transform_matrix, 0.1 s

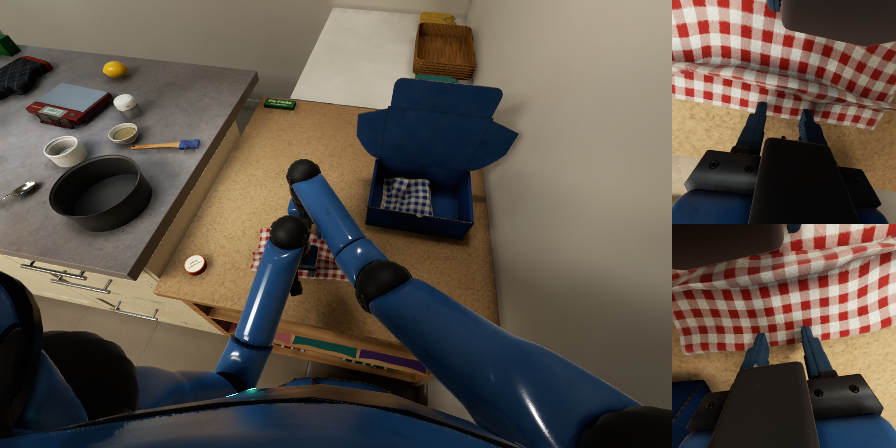R 546 138 28, -6 0 -100, 0 100 0, 44. L 427 138 28, 12 0 -99, 0 -100 0, 44. Base. Head 7 56. Camera 101 9 753, 55 7 -83, 12 -99 0
right matrix: -0.998 0.002 -0.060 0.546 0.002 1.000 -0.002 0.138 0.060 -0.003 -0.998 0.028; gripper: 0.044
left matrix: 0.993 -0.005 0.115 0.427 -0.005 -1.000 0.000 0.138 0.115 -0.001 -0.993 0.028; gripper: 0.044
base: 0.000 0.000 0.000
head: 0.120 0.979

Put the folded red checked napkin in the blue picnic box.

right matrix: -0.998 0.001 -0.059 0.546 0.002 1.000 -0.002 0.138 0.059 -0.002 -0.998 0.022
left matrix: 0.994 -0.005 0.105 0.429 -0.004 -1.000 -0.001 0.137 0.105 0.000 -0.994 0.022
